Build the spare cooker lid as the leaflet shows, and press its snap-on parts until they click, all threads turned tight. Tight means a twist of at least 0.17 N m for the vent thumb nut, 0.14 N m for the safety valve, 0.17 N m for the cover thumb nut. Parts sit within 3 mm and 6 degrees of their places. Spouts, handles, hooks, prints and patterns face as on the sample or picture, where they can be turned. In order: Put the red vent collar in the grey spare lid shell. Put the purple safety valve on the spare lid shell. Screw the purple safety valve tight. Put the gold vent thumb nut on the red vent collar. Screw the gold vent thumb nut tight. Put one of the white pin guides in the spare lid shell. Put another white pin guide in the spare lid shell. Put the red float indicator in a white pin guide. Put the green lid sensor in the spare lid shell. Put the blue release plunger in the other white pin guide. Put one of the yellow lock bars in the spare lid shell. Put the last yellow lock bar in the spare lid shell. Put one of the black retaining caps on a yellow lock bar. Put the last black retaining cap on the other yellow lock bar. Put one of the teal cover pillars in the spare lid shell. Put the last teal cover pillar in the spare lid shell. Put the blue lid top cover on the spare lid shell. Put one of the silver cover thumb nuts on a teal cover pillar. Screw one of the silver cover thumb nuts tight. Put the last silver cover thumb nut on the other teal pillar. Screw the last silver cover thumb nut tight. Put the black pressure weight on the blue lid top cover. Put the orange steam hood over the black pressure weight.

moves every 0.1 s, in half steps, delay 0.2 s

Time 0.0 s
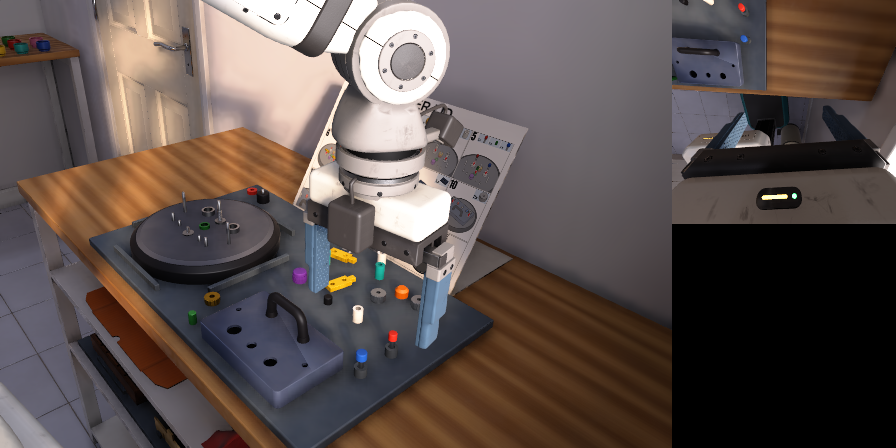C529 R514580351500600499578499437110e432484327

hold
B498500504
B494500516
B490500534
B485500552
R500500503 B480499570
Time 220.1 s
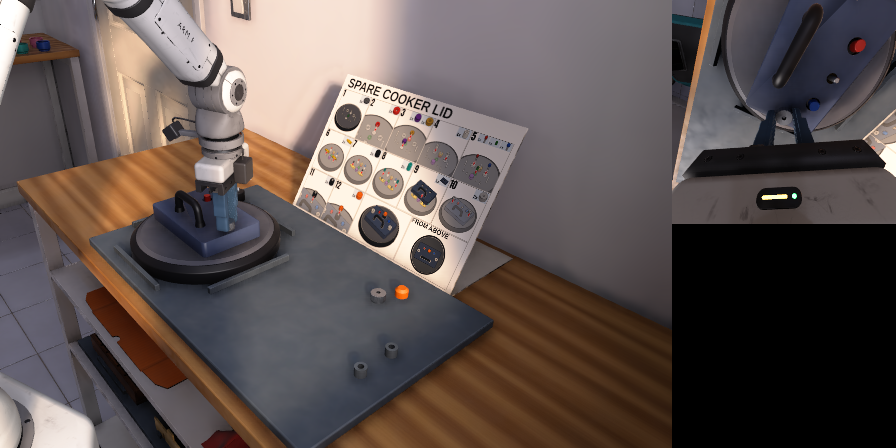C529 R461618457500600500544500590024e430499392

R500500500498618501500
R500500500498618501500
R500500500498616501500
R500500500500616503500
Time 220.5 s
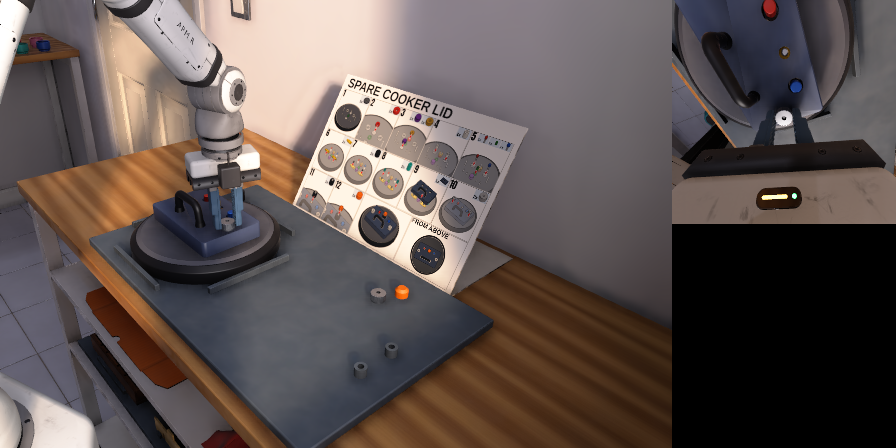C529 R461618458501600500597499523024e430499392

R500500500500616503500
R499500498500616503500
R499500498500618503500
R499500498501618502500
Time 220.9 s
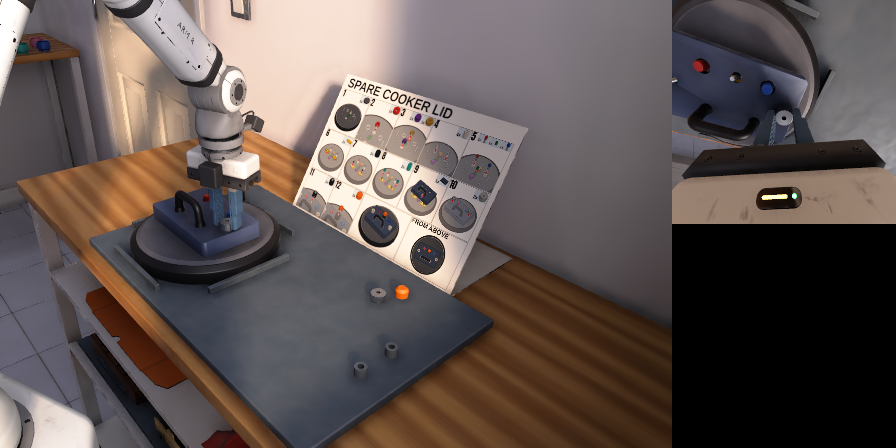C529 R461618458501600500581500441024e430499393

R499500498501616502500
R499500498501616502500
R500500500501616502500
R500500500501616502500
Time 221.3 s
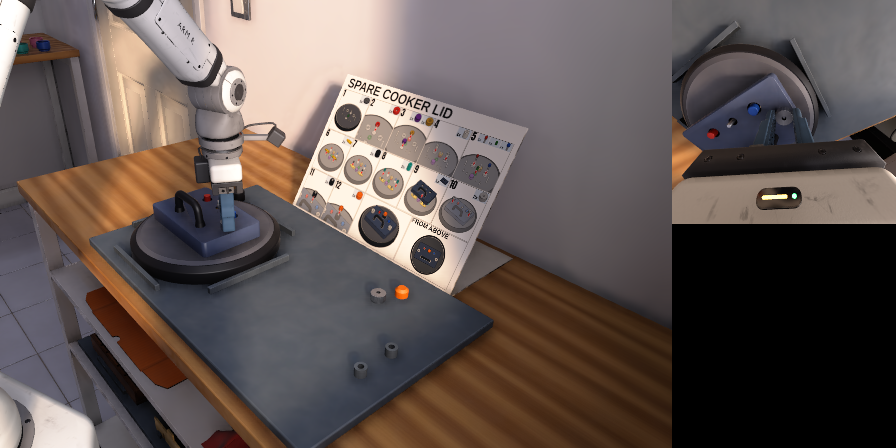C529 R461618457501600500506500400024e430499393

R498500501501618502500
R498500501500618500500
R498500501500616500500
R498500501501616502500
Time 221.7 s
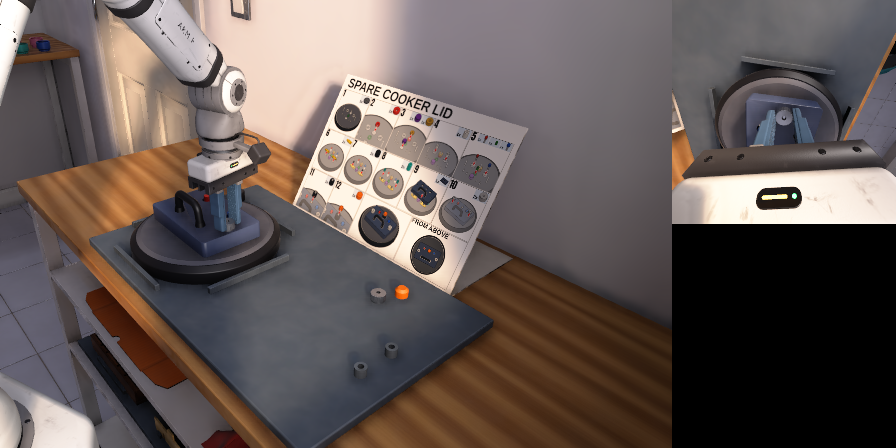C529 R461618457500600500427500432024e430499393

R498500501501616502500
R500500500498608501510
R500500500498568501507
R500500500501524502500
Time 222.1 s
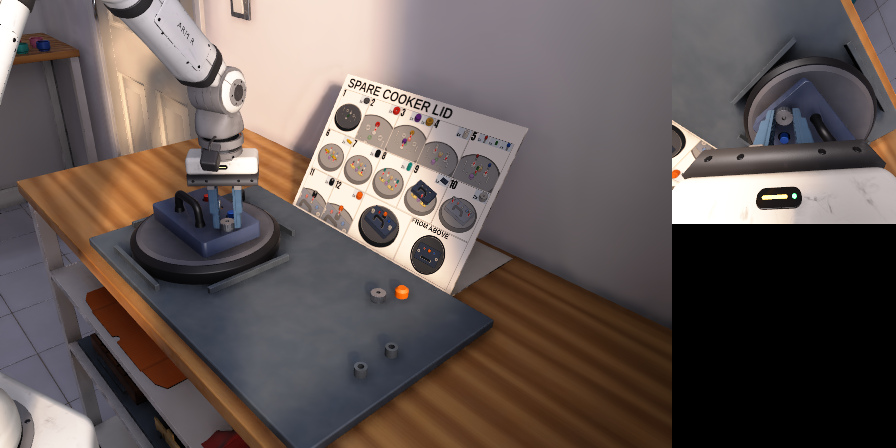C529 R461618457500600500401500510024e431499393

hold
R500500500500492500500
R500500500500452500500
R500500500500408500500
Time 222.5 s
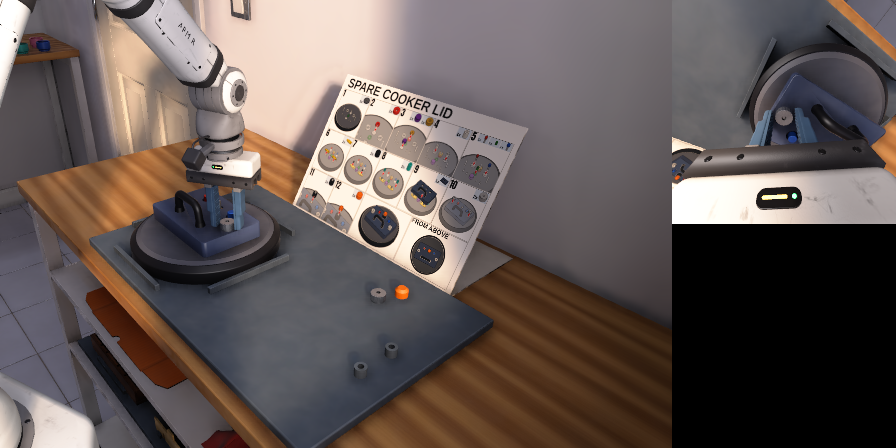C529 R461619457500600500402500519031e431499393

R500498500502388499500
R500498500502384499500
R500500500500382500500
R500500500500382500500
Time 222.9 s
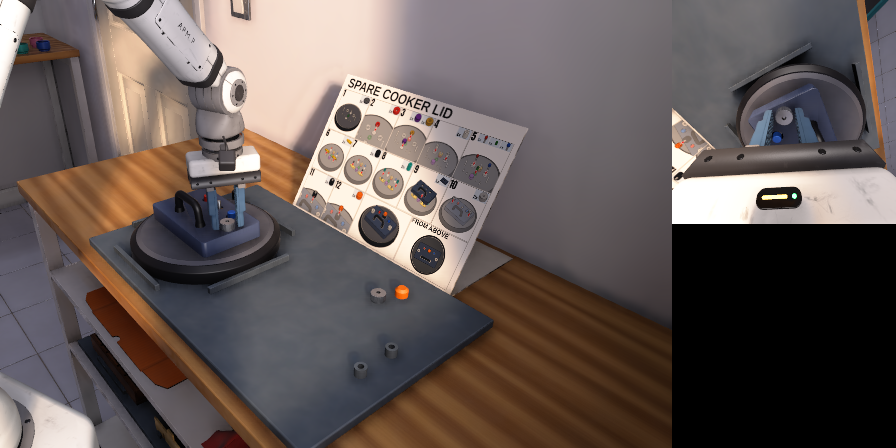C529 R461618457500600500416500445031e430499392

R500500500500384500500
R500500500500384500500
R500500500500384500500
R500500500502384499500
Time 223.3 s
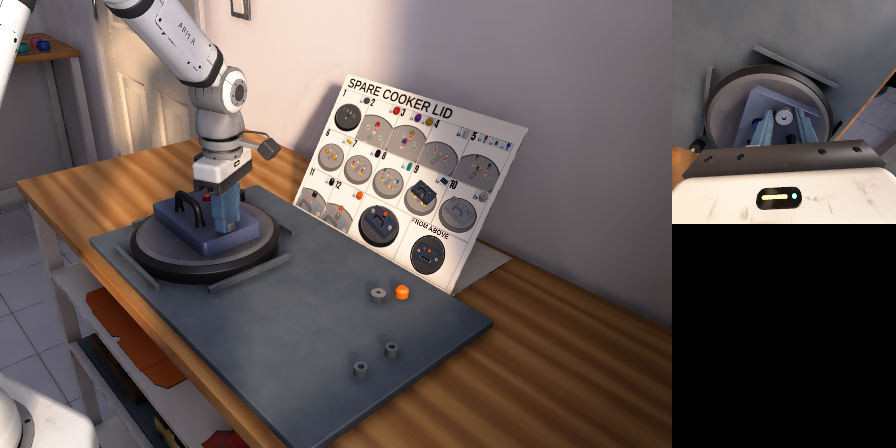C529 R461619457500600500489500401031e431499393

R499498498502384499500
R499498498500384500500
R500500500500384500500
R501500502500384500500
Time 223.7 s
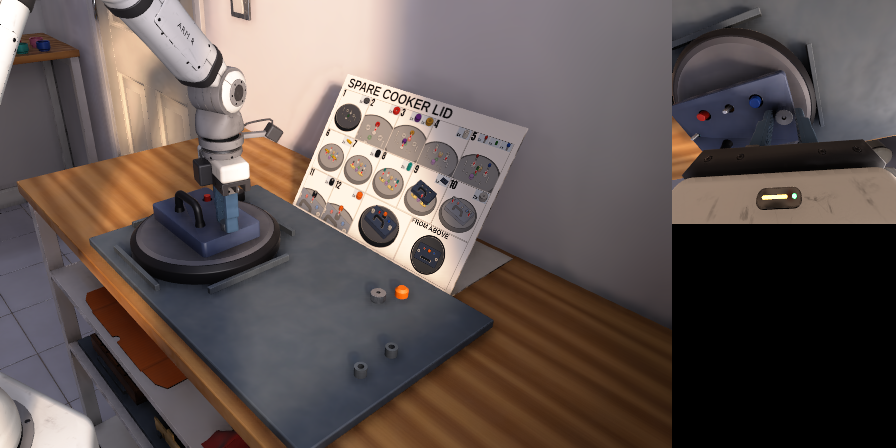C529 R461618457500600500569500428031e431499393

R500500500500382500500
R500500500502382499500
R500500500502384499500
R500498500500384500500
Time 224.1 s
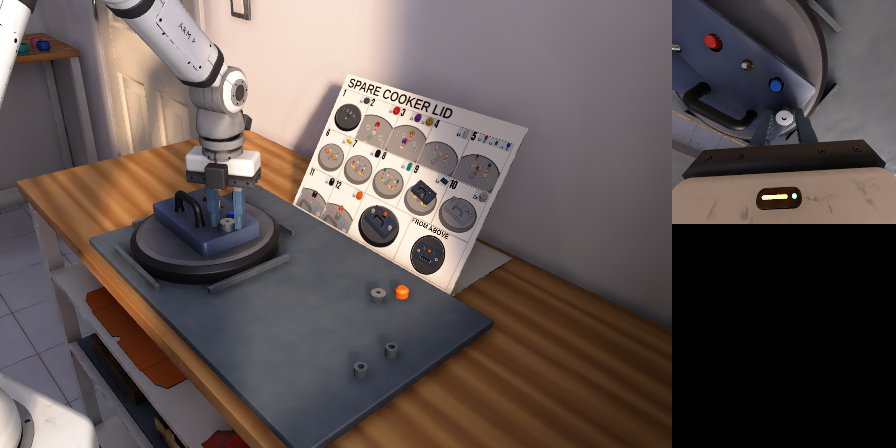C529 R461619458500600500600500508031e431499393

R500500500500384500500
R502500499502384499500
R500500497502384499500
R499498498502384499500
